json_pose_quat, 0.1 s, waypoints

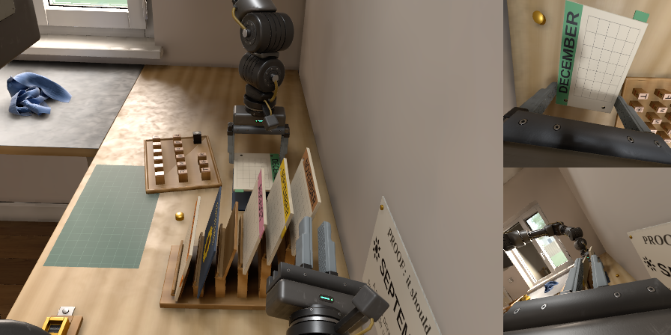R 577 -123 214, 5 96 26, 95 3 -31, 16. L 507 307 60, 0 0 -100, -100 -3 0, 104. Base. Camera 484 -581 602, 1 84 -54, 100 1 4
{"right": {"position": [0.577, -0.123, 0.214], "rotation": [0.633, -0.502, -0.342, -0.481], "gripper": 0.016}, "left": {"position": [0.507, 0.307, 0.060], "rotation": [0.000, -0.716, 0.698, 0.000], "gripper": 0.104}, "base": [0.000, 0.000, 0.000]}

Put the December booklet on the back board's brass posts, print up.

{"right": {"position": [0.582, -0.119, 0.205], "rotation": [0.624, -0.492, -0.346, -0.499]}, "left": {"gripper": 0.090}, "base": [0.000, 0.000, 0.001]}
